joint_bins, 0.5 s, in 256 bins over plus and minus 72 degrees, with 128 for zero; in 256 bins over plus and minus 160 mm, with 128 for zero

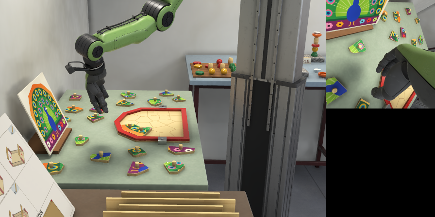R joints 30 15 50 -102 104, 472 -319 923, -9 41 -91, -51 -80 -31, 35, tips 15 22 124, 24 72 125, 7 72 125, -10 40 66. Torso joints 936. Base. Camera 1446 609 1404, -77 -54 -34, -58 81 1

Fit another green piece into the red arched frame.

143 130 121 156 71 93 128 128 128 128 128 128 128 128 128 128 128 128 128 128 128 128
